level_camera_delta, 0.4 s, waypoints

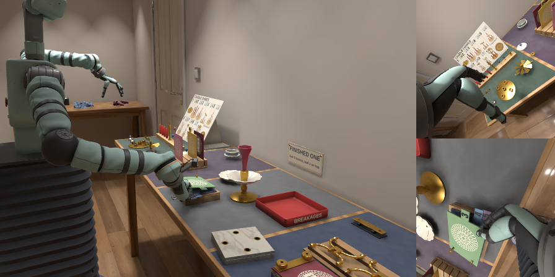R -67 429 1087, 22 19 96, 8 97 -22, 0, tips 15 33 104, 18 43 105, 5 41 103. L -509 184 1794, 0 100 0, -88 0 -47, 81, tips 13 10 103, 18 -89 104, 3 -90 105. Base. Camera 1289, 0 23 97, 100 0 0

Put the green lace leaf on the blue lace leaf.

R501496499501500499500t503529484i498480489m499492495 L500500500500500500500 B500500500
